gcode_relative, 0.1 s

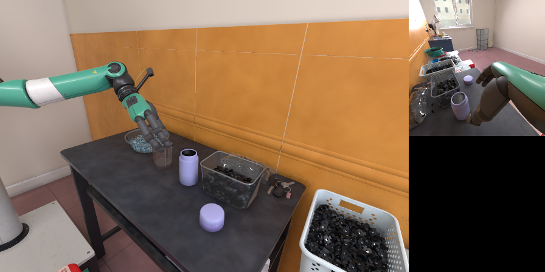R 520 427 167, 42 38 -82, 75 -66 8, 92, tips 21 2 154, 30 114 155, 6 115 154. Camera 980 58 428, -57 72 -40, 77 63 3

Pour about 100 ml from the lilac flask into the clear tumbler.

G91 G1 X1.9 Y3.4 Z-12.6 A3.1 B-1.2 C-3.9 S92.0
